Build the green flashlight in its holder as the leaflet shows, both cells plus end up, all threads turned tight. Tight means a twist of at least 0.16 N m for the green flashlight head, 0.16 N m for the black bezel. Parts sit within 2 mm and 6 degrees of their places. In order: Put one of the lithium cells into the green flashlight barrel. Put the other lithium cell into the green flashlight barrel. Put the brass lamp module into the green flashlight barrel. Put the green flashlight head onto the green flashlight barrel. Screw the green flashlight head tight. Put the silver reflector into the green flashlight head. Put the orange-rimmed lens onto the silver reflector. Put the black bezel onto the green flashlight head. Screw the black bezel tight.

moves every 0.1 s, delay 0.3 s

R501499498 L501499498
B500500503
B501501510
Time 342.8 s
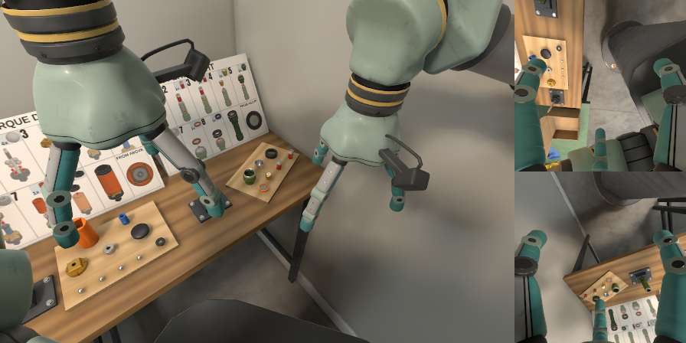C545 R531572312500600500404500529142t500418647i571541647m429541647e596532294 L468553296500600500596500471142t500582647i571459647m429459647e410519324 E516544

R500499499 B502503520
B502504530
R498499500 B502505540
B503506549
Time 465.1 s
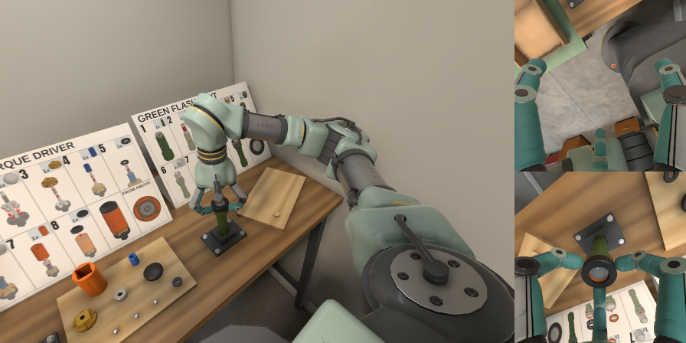C539 R476614353500600500403500526045t500467633i525515632m474514633e544572357 L426554233500600500571500570142t500582647i571459647m429459647e373521196 E456539

R500499499500428500500
R500499499500428500500i501500501m500501500
R501499499500428500500
R501498499500428500500
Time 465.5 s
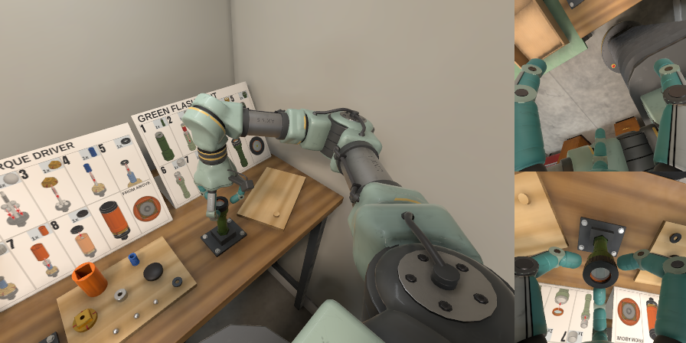C539 R476614353500600500414500449049t500466634i527516633m472515633e545566358 L426554233500600500571500570142t500582647i571459647m429459647e373521196 E456539

R501498499500428500500
R501498498500427500500
R500499498500427500500
R500499499500427500500
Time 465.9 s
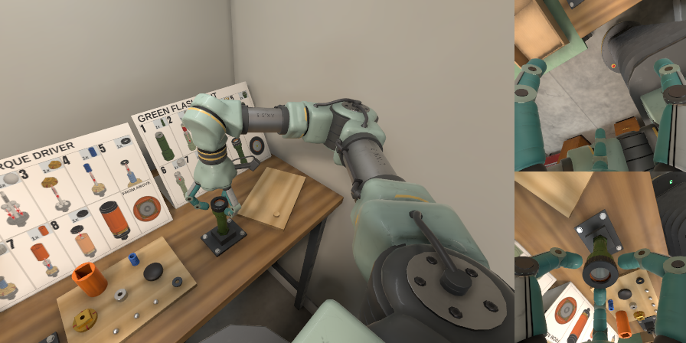C539 R476614353500600500482500402050t500467634i528516634m472516633e546561358 L426554233500600500571500570142t500582647i571459647m429459647e373521196 E456539

R500499499500428501500
R500498499500428501500
R501498499500428500500
R501498499501427500500
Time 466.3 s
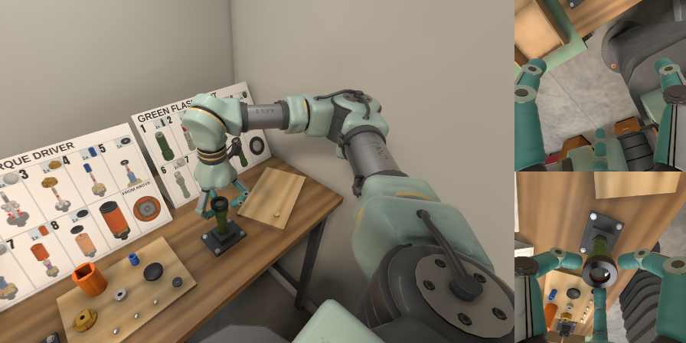C539 R476614353500600500563499422050t500467634i528516634m472516633e546556358 L426554233500600500571500570142t500582647i571459647m429459647e373521196 E456539

R501499499501427500500
R501499498500427500500
R501499499500428500500
R500498499500428500500
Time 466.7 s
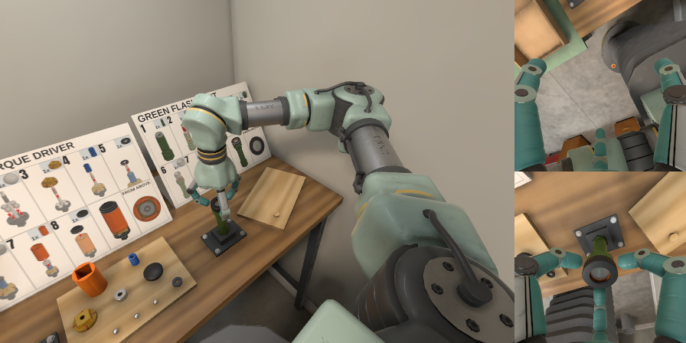C539 R476614353500600500600500497050t500467634i528516634m472516633e546552358 L426554233500600500571500570142t500582647i571459647m429459647e373521196 E456539

R500498499500428500500
R500498499500427500500
R500499499500427500500
R501499499500428500500
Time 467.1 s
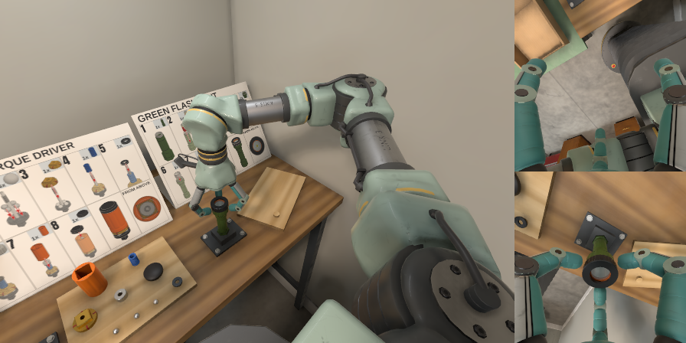C539 R476614353500600500568500573050t500467634i528516634m472516633e546549358 L426554233500600500571500570142t500582647i571459647m429459647e373521196 E456539

R501498499500431500500t500504499i497498499m504498499
R501498499500449500500t500505499i496498499
R500498499500469500500i496498499m504498499
R500499499500487500500i495497500m505497500
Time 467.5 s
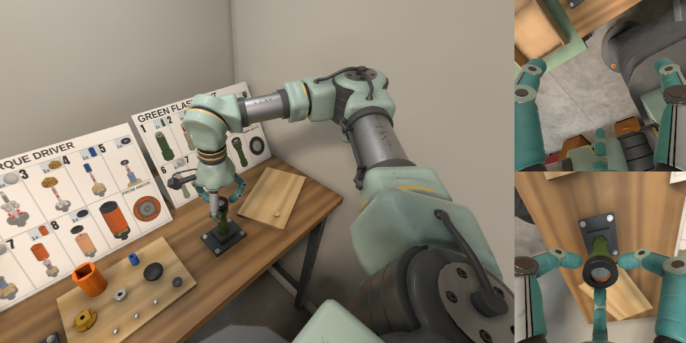C539 R476614353500600500489500599050t500467634i528516634m472516633e546545358 L426554233500600500571500570142t500582647i571459647m429459647e373521196 E456539

R500499499500495500500t500496501i499500500
Rt500498500i497498498m503499498
Rt500502499i495497497m505498497
Rt500506498i491495495m508496495
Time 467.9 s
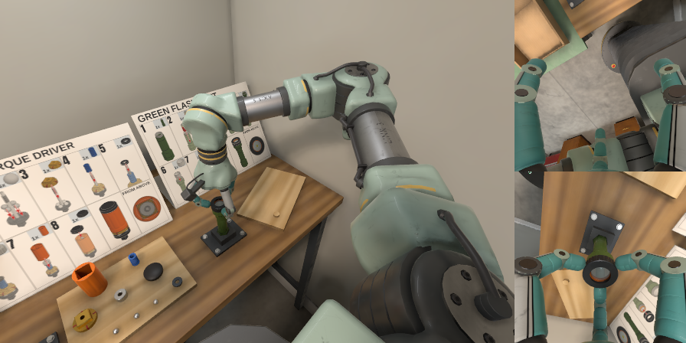C539 R476614353500600500445500583042t500471633i525515633m475514633e545543358 L426554233500600500571500570142t500582647i571459647m429459647e373521196 E456539

hold
Rt500506497i490495496m510495496
R501498499500504500500t500507496i489494495m510495495
R501498499500524500500m511495495
R501498499500548500500i488494495
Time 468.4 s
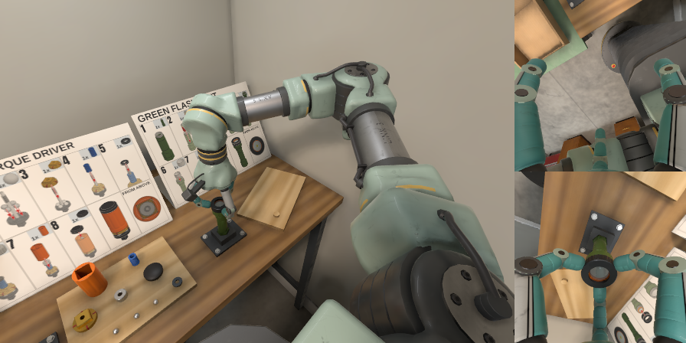C539 R476614353500600500444500583040t500470633i524513632m477513632e545544358 L426554233500600500571500570142t500582647i571459647m429459647e373521196 E456539

R501498498500565500500t500507497m511494495
R501498498500571500500
R501499498500573500500
R500499499500574500500
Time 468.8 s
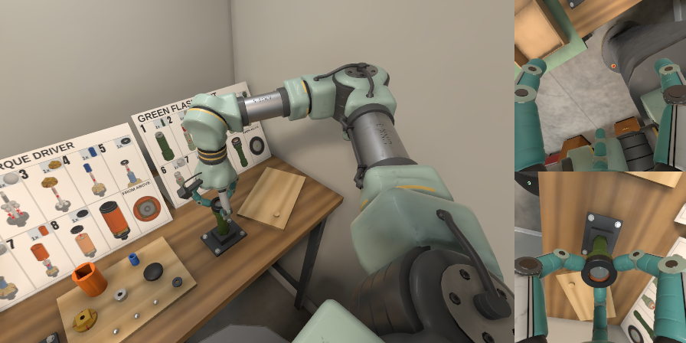C539 R476614353500600500464500593039t500471632i524512632m477513632e546545358 L426554233500600500571500570142t500582647i571459647m429459647e373521196 E456539

R500499498500574500500
R500498499500574500500
R500498498500573500500
R500499499500573500500
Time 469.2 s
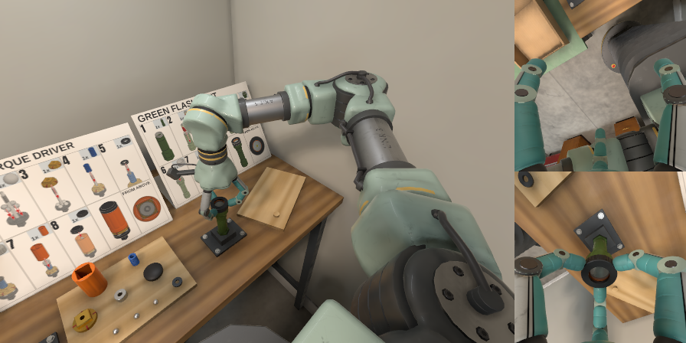C539 R476614353500600500547500588038t500471632i523512632m477513632e546548358 L426554233500600500571500570142t500582647i571459647m429459647e373521196 E456539

R500499499500573500500i488495494m511494494
R500499499500574500500e498510501
R500499499500574500500
R500498499500574500500
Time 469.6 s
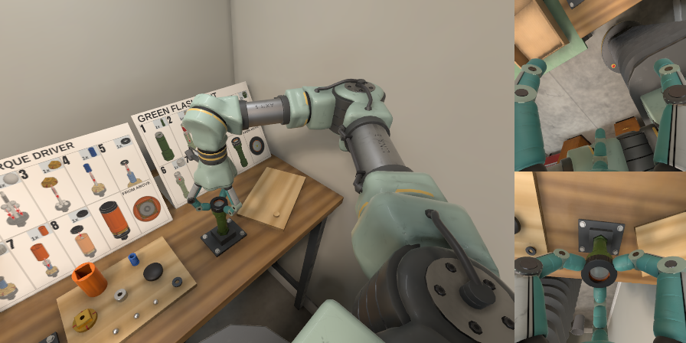C539 R476614353500600500598500522038t500471633i523512633m477513632e546552358 L426554233500600500571500570142t500582647i571459647m429459647e373521196 E456539

R500499499500574500500
R500499499500573500500
R500499499500573500500
R501499499500573500500i487496494
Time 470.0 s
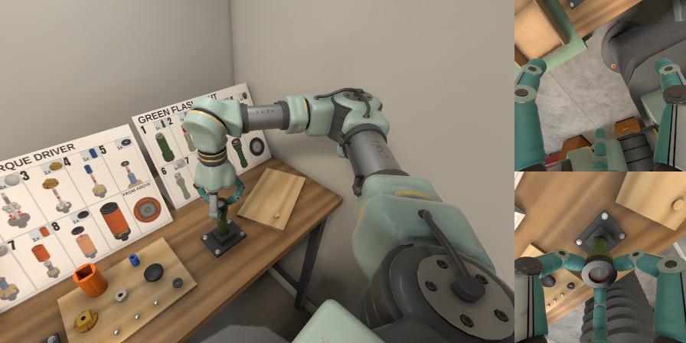C539 R476615353500600500585500448038t500471633i523513632m477513632e546557358 L426555233500600500571500570142t500582647i571459647m429459647e373522196 E456539

R501498499500574500500
R501499499500574500500
R500499498500574500500
R500499498500573500500
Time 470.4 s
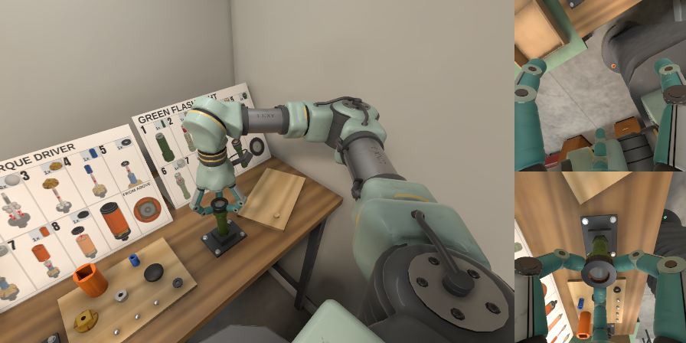C539 R476615353500600500505500400038t500471633i523513632m477513632e546561358 L426555233500600500571500570142t500582647i571459647m429459647e373522196 E456539

R501499499500573500500
R501498499500573500500
R501498499500574500500t500506497
R501498499500570500500m510492494
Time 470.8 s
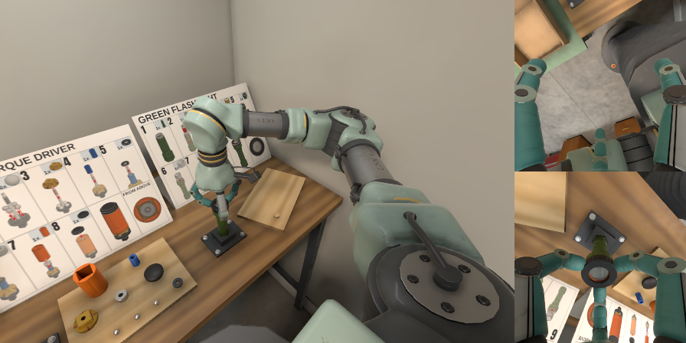C539 R476615353500600500427500432038t500471632i523513632m477513632e545567358 L426555233500600500571500570142t500582647i571459647m429459647e373522196 E456539

R501499499500550500500m509490494
R501499499500527500500i488497494m508488494
Rm506485494
hold
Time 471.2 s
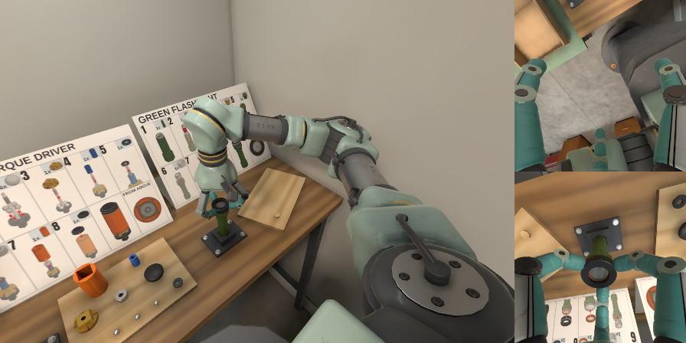C539 R476615353500600500401500511038t500471632i522512632m480517632e544572357 L426555233500600500571500570142t500582647i571459647m429459647e373522196 E456539

hold
R502498499500502500500t500506498i492499496m507491495
R502498499500503500500t500502499i497499499m502496499
Rt500499500i501500500m499500500
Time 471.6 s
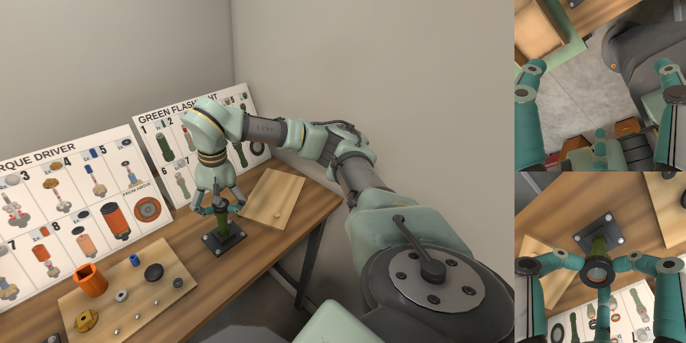C539 R476615353500600500406500533038t500470633i521512632m480518632e544574357 L426555233500600500571500570142t500582647i571459647m429459647e373522196 E456539

Rt500499502i502501500m498501500
R502499499500501500500t500497505i502502500m497501500
hold
Rt500499502m498500500
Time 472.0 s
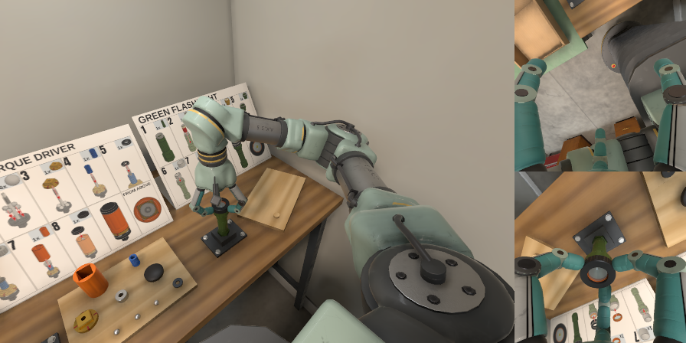C539 R476615353500600500406500535040t500469633i523512632m480519632e544574357 L426555233500600500571500570142t500582647i571459647m429459647e373522196 E456539

Rt500502497
Rt500503496i500500499
hold
R499499499
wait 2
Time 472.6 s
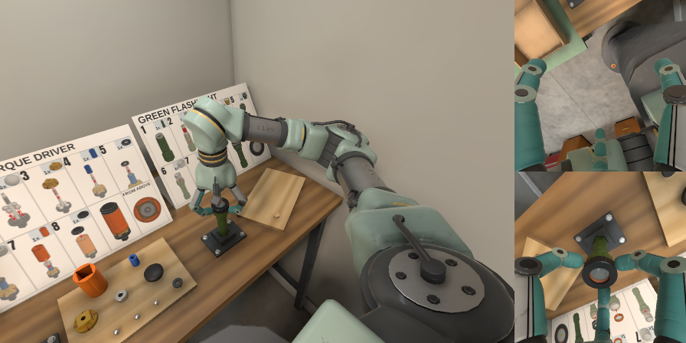C539 R476615353500600500407500536044t500469634i525514632m477520633e544574357 L426555233500600500571500570142t500582647i571459647m429459647e373522196 E456539

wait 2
R501494499500499500500t500498504i508505508m493503507
R501488499500497500500t500494506m492501507
R504479500t500494505m492500505
R509472501500496500500t500494503m496498502
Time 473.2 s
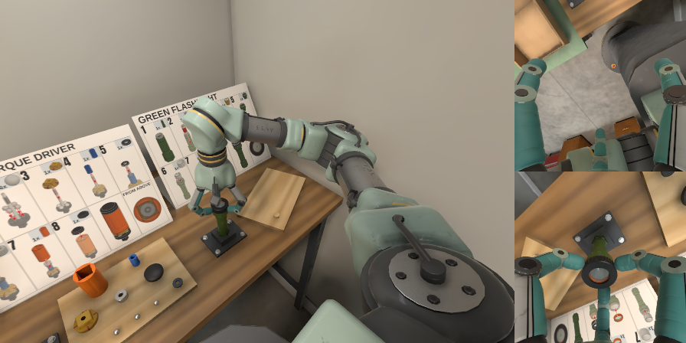C539 R476615353500600500407500536044t500470633i525514632m477520633e544574357 L426555233500600500571500570142t500582647i571459647m429459647e373522196 E456539

R519466505500487500500t500495502
R530464510500475500500t500499500
R538465513500466500500
R541467514500463500500m500499500
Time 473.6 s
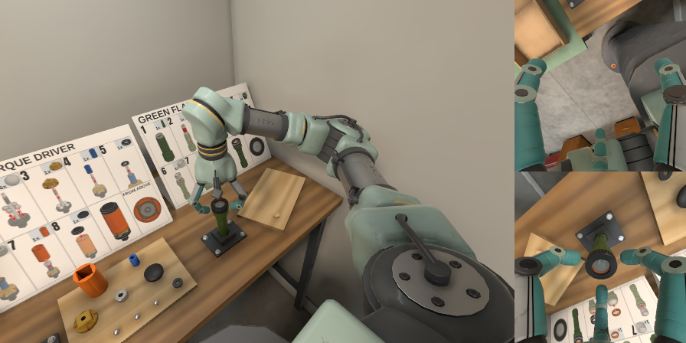C539 R477610353500600500406500533058t500463639i532518639m468520639e544570358 L426555233500600500571500570142t500582647i571459647m429459647e373522196 E456539

R538471512500465500500
R533475510500469500500
R526481508500476500500
R519485506500483499500
